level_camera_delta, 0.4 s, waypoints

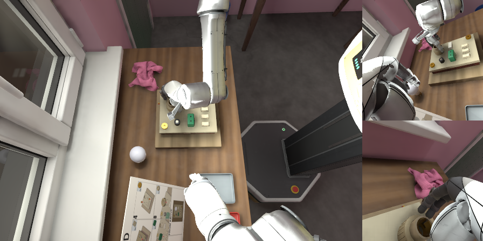R -56 771 384, 0 100 0, -60 0 80, 63, tips 12 11 134, 26 90 135, 7 90 135, -11 43 71. L 45 583 20, 0 100 0, 50 0 -86, 74, tips 9 10 133, 16 -112 134, 6 -47 80, -11 -43 71. Base. Camera 871, -3 93 37, 100 3 0

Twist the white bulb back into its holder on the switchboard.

R492464488500449499510t499495500i500506500m500505500r500500500 L500499500t500500500i500500500m500501500r500500500 B500500500
